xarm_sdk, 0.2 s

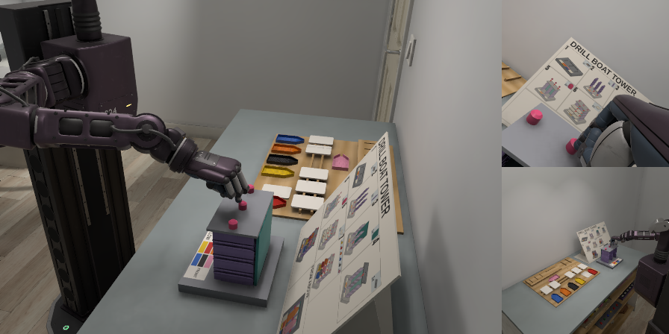R 609 -165 988, 31 21 -93, 88 30 37, 0, tips 18 37 68, 15 38 104, 5 37 62, -9 34 55, -18 33 50. Base. Camera 996 -730 1419, -47 74 -47, 84 54 1
arm.set_servo_cartesian([608.6, -164.9, 988.0, 158.3, -5.3, 111.0])
arm.set_gripper_position(0)
arm.move_thumb(17.8, 36.6, 67.7)
arm.move_index(14.8, 38.3, 103.9)
arm.move_middle(5.4, 36.7, 62.4)
arm.move_ring(-8.7, 33.6, 55.1)
arm.move_little(-18.4, 32.7, 50.3)
base.move(0.0, 0.0, 0.0)

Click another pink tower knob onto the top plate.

arm.set_servo_cartesian([611.0, -166.8, 973.3, 160.5, -5.2, 110.5])
arm.move_thumb(17.8, 36.8, 67.7)
arm.move_index(13.9, 41.5, 104.6)
arm.move_middle(5.3, 36.6, 63.0)
arm.move_ring(-8.8, 33.6, 55.0)
arm.move_little(-18.3, 32.7, 50.2)
base.move(0.0, 0.1, 0.0)
